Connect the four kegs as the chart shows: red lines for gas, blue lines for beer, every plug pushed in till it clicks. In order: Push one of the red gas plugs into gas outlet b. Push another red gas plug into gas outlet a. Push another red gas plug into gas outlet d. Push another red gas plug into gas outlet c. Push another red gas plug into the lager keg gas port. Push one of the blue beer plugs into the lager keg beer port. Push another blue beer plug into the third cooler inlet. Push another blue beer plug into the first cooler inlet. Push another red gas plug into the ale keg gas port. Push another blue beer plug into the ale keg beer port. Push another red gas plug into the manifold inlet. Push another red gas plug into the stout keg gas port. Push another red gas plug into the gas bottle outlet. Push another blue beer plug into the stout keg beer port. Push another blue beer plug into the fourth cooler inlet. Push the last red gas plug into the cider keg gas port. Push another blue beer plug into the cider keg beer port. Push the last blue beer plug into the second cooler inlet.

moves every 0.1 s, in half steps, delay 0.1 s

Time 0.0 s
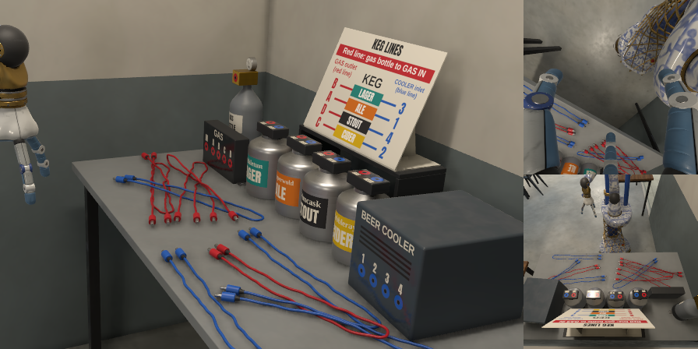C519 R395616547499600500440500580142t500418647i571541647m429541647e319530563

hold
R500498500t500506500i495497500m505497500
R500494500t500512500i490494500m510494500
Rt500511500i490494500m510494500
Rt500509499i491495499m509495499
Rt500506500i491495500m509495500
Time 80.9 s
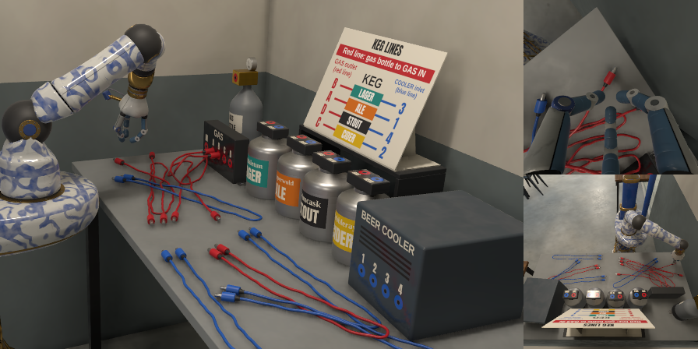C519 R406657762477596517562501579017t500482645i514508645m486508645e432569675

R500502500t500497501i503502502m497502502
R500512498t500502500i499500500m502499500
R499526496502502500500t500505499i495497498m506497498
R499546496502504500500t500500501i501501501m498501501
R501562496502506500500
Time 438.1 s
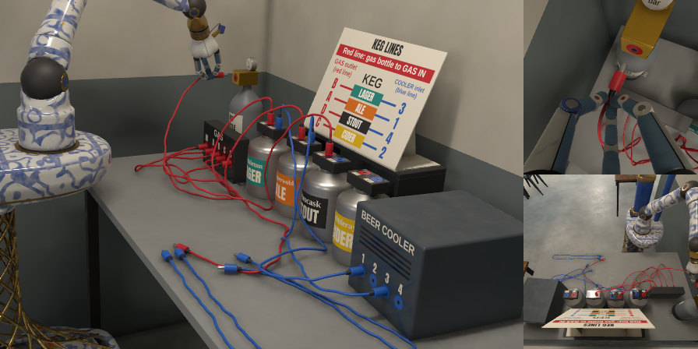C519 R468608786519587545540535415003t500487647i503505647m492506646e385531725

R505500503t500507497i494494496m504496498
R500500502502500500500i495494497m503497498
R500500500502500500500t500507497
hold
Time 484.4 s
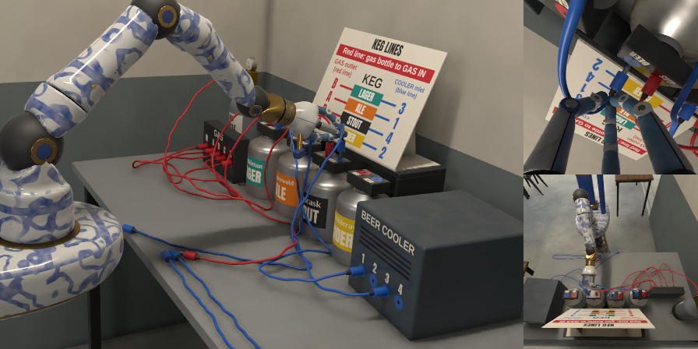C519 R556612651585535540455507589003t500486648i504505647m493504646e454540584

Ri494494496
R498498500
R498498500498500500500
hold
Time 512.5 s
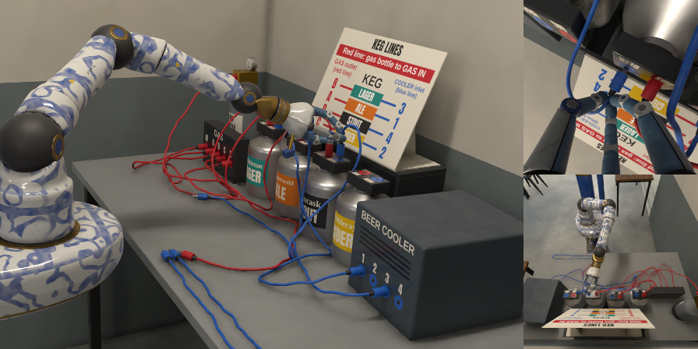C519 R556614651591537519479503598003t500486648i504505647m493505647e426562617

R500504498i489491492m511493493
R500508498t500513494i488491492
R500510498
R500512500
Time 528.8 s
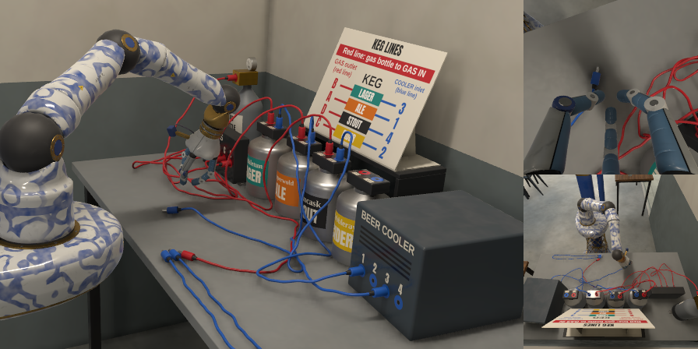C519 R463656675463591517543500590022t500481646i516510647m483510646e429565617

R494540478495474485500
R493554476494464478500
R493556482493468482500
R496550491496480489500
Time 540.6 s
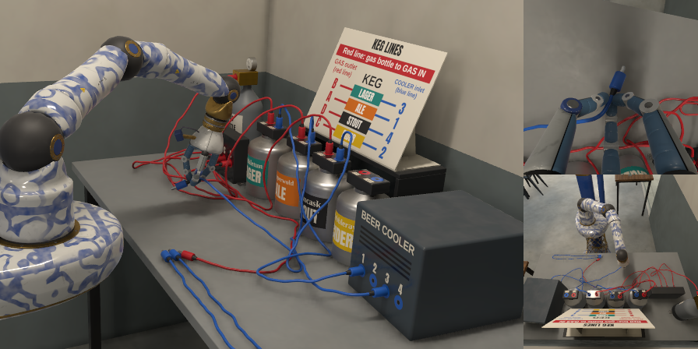C519 R468655670471596497493500600002t500489647i508507645m497503647e431568618

R496490499499506504500
R492474498500514510500
R486450497501526516500e504476491
R482428496502538523500e502460482
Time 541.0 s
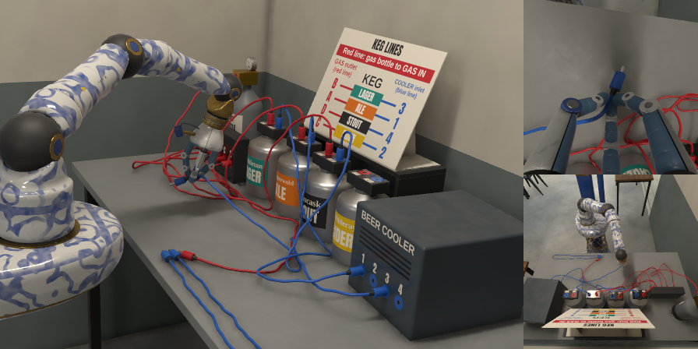C519 R467653670468595499498501600002t500489647i508507645m497503647e431567617

R479412492503546525500t500505498i498497499e497438473
R481404484505552524500t500506497i497496498m507495496e489420465
R486400479506554520500t500507497i496495497m508494495e476412456
R491400474507552514500t500508496i495495496m509494494e469410449
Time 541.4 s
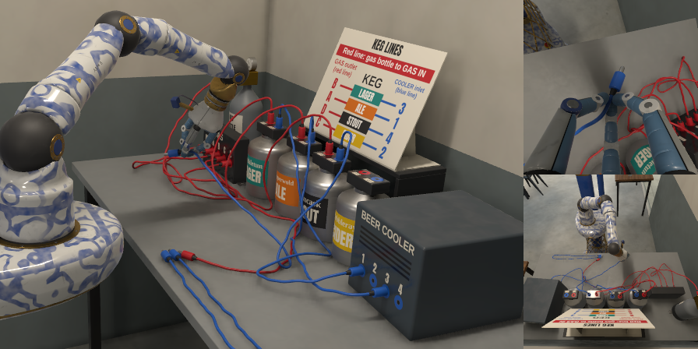C519 R462633668455588517534500594001t500489647i508507645m497503647e430554612

R499404463506554511500t500509496i493494496m510493494e467410440
R504412452506556511500t500510495i493494495m511493492e464414434
R515426436504558511500t500509496i494495496m509493494e466422428
R523440425500556508500i493494496m510493493e470432429
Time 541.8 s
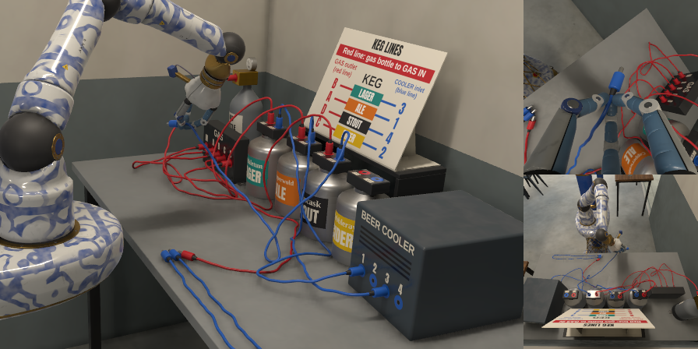C519 R462613661460583539569499572000t500489646i508506645m497503646e422535599

R527460428499546506500e476448438
R524476440497534504500i493494495
R519488455496524501500
R512494472496514499500
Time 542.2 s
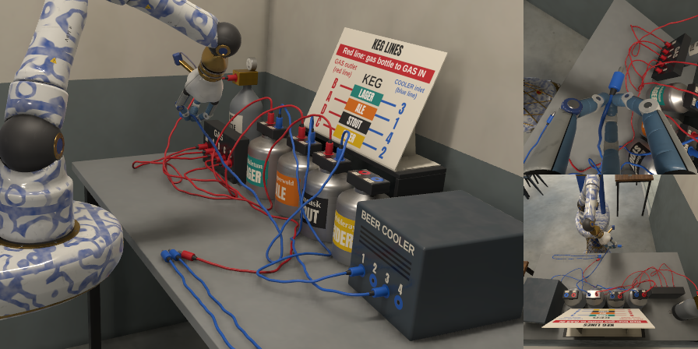C519 R468606647471581550588502547000t500490647i508506645m497503646e417523586

R505498487t500507497i496496497m507495495
R503498496t500504498i499497499m504496497
hold
hold
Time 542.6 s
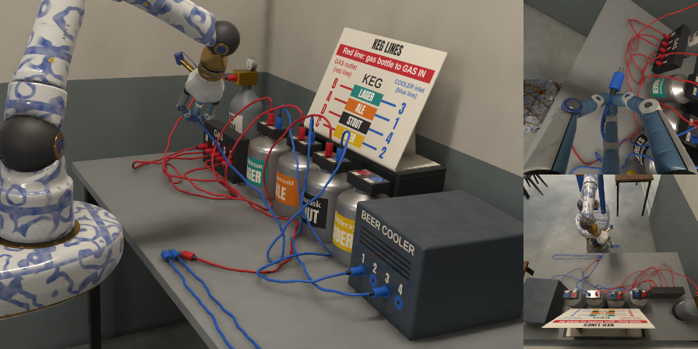C519 R469605645473582551590502543001t500489647i508507645m497503646e417522583

hold
hold
R500500500
hold
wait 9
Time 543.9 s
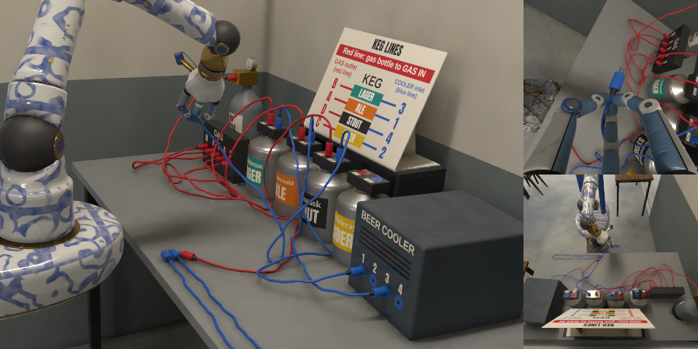C519 R469605645473582550590502544001t500489647i508507645m497503646e417522583

hold
hold
hold
hold
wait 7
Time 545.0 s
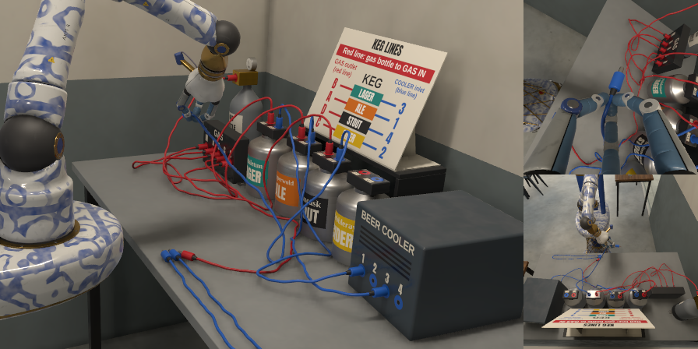C519 R469605645473582550590502544001t500489647i508507645m497503646e417522583

hold
hold
hold
hold
hold
hold
hold
hold
Ri498497499
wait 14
R504498489502504500500
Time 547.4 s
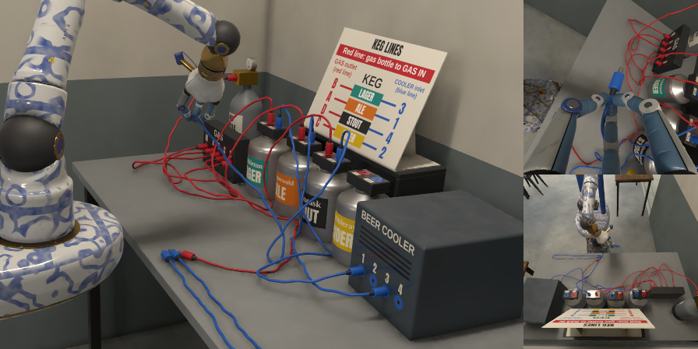C519 R469605645473582550590502544001t500489647i508506645m497503646e417522583

R509498473502510500500
R518496451500520502500
R526498430500526502500
R533498415500532500500e494476448
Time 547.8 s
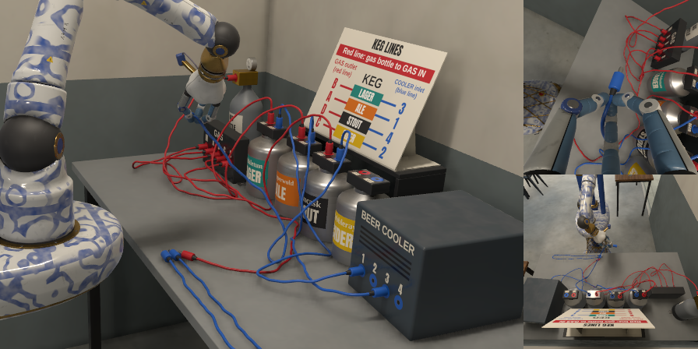C519 R471605639477582553593502537001t500489647i508506645m497503646e416519579

R537498407502536500500e493476445
R539500408502536500500t500506497i497497498m506496496
R543502409500536500500t500507497i496496497m507495495
R546504411500536500500i495495497m508494495
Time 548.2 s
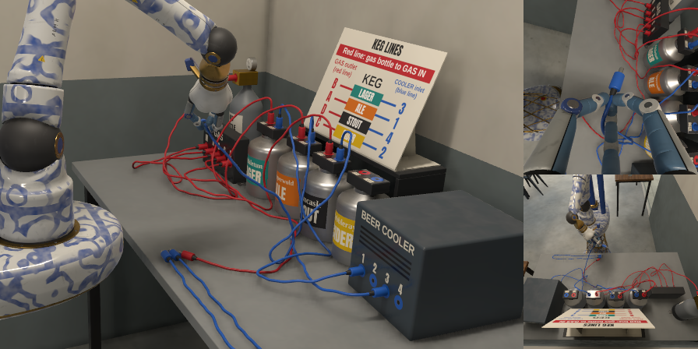C519 R479604621490580559599503513001t500489647i508506645m497503646e416514568

R546510413500536500500t500508496i494495496m509494494
R546516413500536500500t500509496i493494496m510493493e506498481
R546522413498536500500m511493493e509502496
R548526416498536500500e515504507
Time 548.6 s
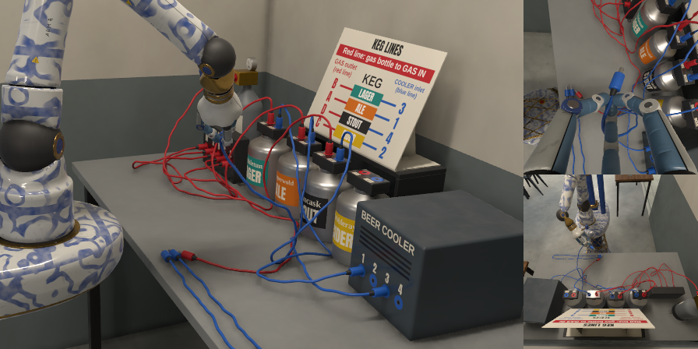C519 R488606605504580560599503490000t500490646i508506645m497503646e417512560

R550528416500536500500e525508517
R549532418500536500500e534512525
R551534420500534498500t500508496i494495496m509494494e541516529
R552534423502534498500i493494496m510493493e551520529
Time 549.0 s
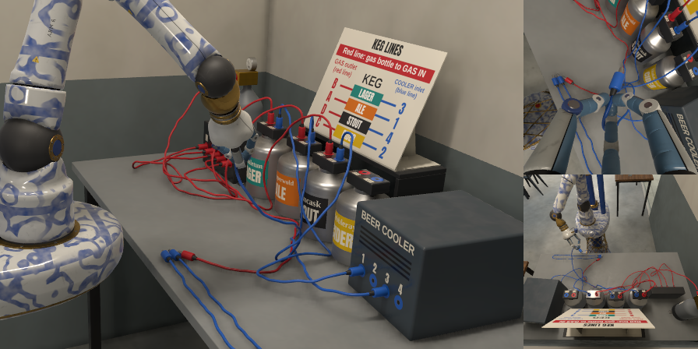C519 R499612585521580557592503462000t500490647i508506645m497503646e422514563

R554536425502534498500t500509495i492494495e558526526
R555538428501532496500e565530523
R555542429501532496500m511493493e569534520
R556544434503532496500t500509496e572540517
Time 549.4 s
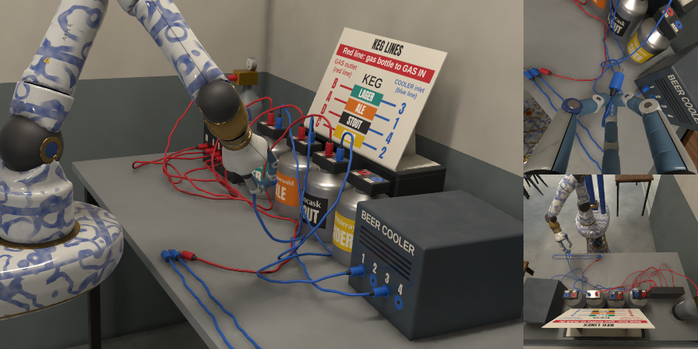C519 R509619570533578552582503443000t500490646i508506645m497503646e435520569

R560548437503532496500
R561550441501530496500
R560552443501528496500
R560554445501528496500
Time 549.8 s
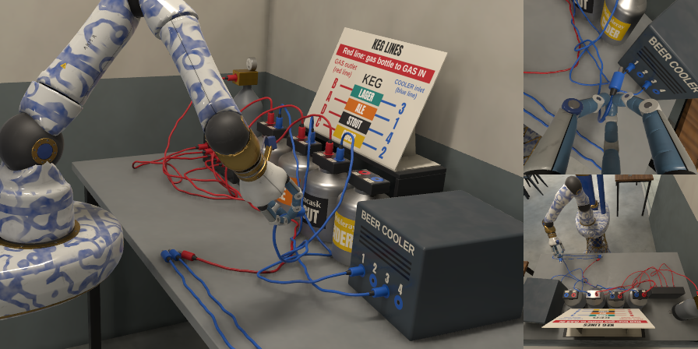C519 R524630555547577544566503425000t500490646i508506645m497503646e451529571

R562556447501526496500
R563556450501524496500e564562497
R565554452503522495500e561564492
R570550457503520495500e555564489
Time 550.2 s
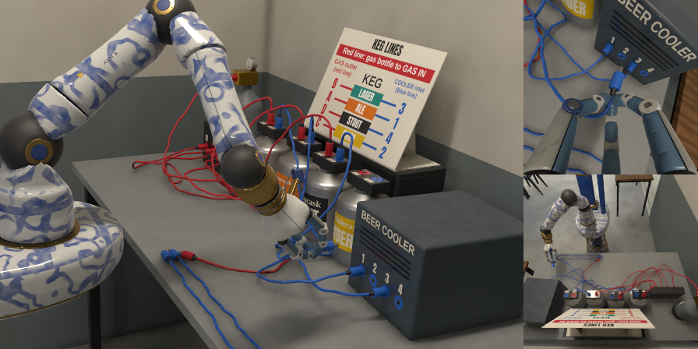C519 R535640544555575536552503415000t500490647i508506645m497503647e465541570

R577546462501518494500
R577550473501514494500
R571556482501512496500
R550558494
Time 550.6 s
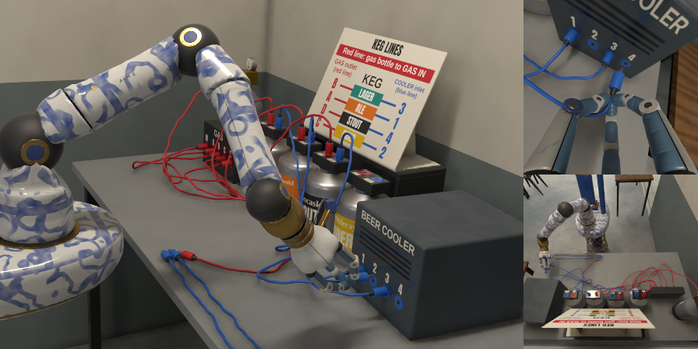C519 R552653534562573530540504408000t500490647i508506645m497503647e476554566

R530556504
R515542507
R507526507
R501512506500500498500t500507497i494495497m509494494
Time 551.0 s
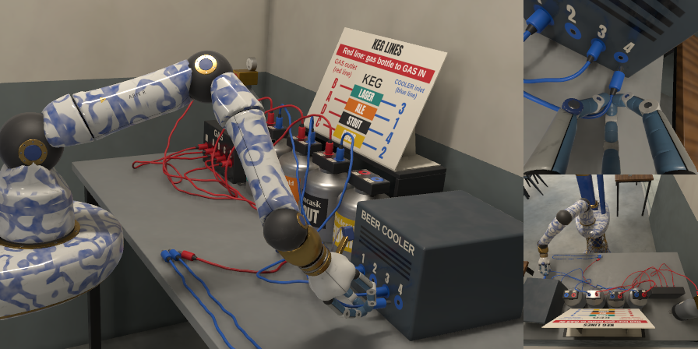C519 R560664533563573528537503407000t500490646i508506645m497503647e482565564

Rt500505498i498497499m506495496
Rt500504498i499497499m505496497
hold
Ri498497499
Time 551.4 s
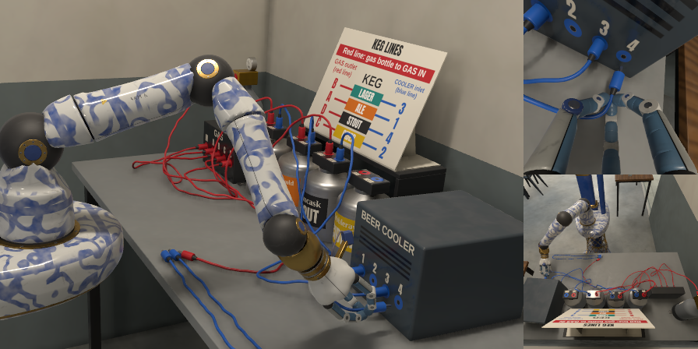C519 R560666534564572528537503407000t500490647i508507645m497503647e482566564

hold
R502500500
R505500503500500498500
R511502508501500494500
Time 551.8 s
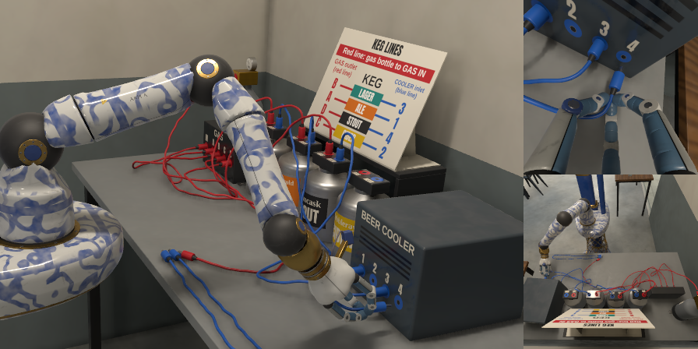C519 R560666534564572528537503407000t500490647i508507645m497503647e482566564

R514502511504500493500
R516502513504502493500
R514502509
R513502509500500498500
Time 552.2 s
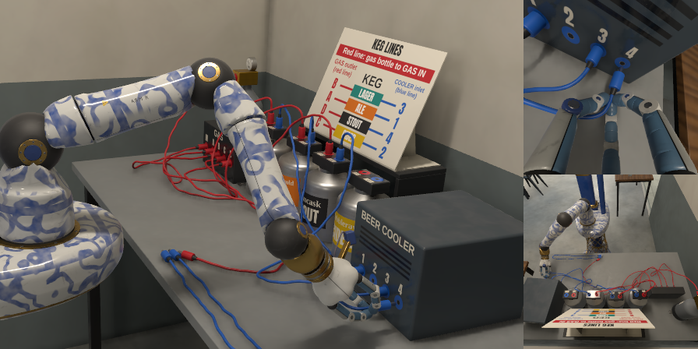C519 R563666536567569529536503407000t500490647i508507645m497503647e483568564

R511500504
R509498504
hold
Rm506496496
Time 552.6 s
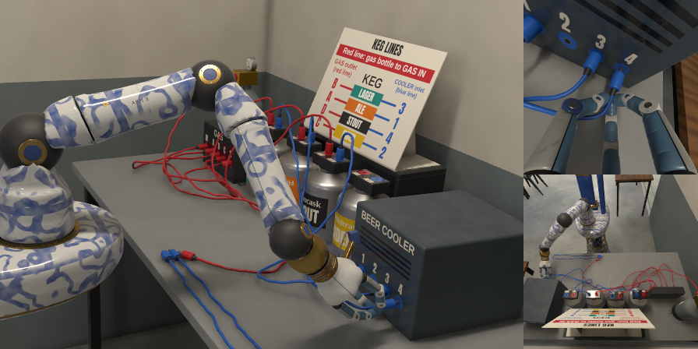C519 R565666537567568529536503407000t500490647i508507645m497503647e483568564

R502500500t500506497i497496498m507495495
Rt500507497i495495498m508494495
Rt500508496i494494496m510494493
R504500503t500509496i493494496m511493493
R507500504i492494495m511493492e501508506
R509500504t500509495
R511498506
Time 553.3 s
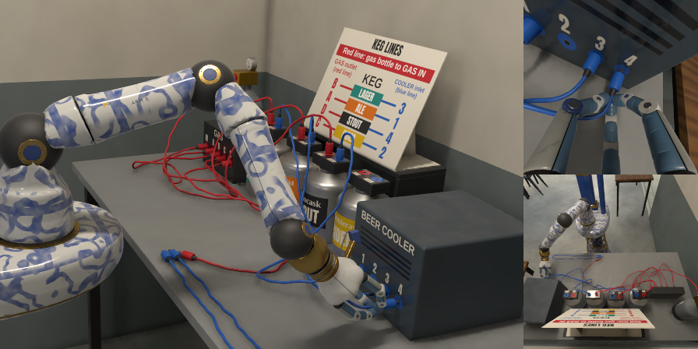C519 R566666537567568529536503407000t500490647i507506645m497502647e483569564

R511498506
R509500506
R509500506t500509496i493494496
R511500506
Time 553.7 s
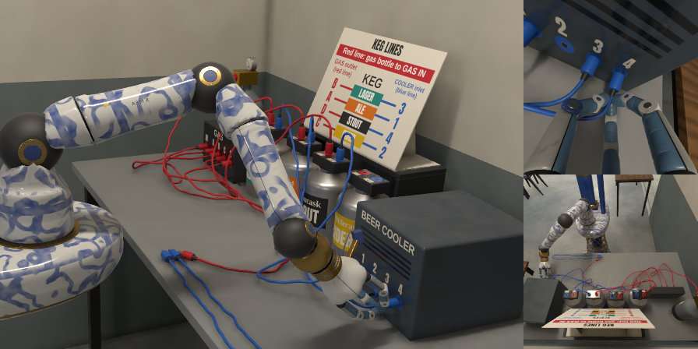C519 R567666538567568529536503407000t500490646i507506645m497502646e483570565

R513500509
R514500509
R516498509
R516498509
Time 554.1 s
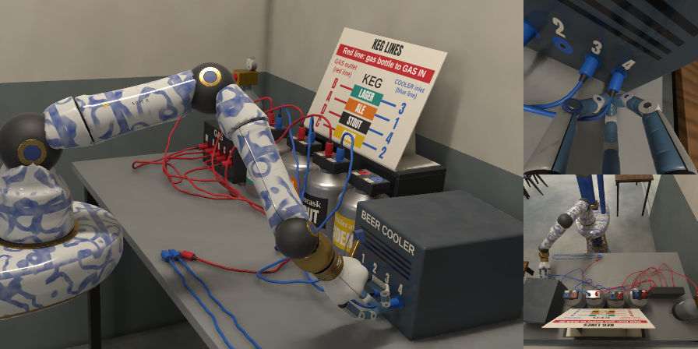C519 R568666538567568528536503407000t500491646i507506645m497502646e483570565

R516500509
R516500509
R518500512
R520500512
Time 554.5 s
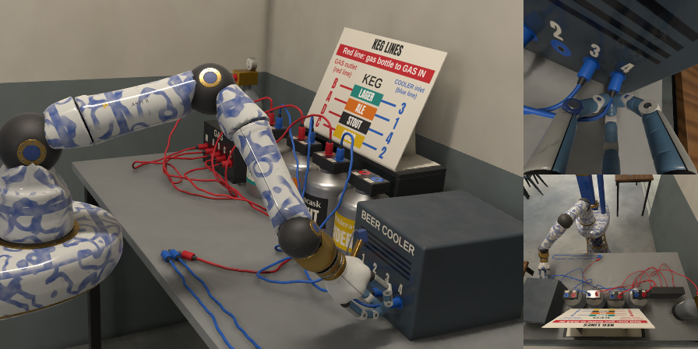C519 R569666538567568528536503407000t500491646i507506645m497502646e484570564

R522500513
R524500513
R524498513m512493493
R522498511
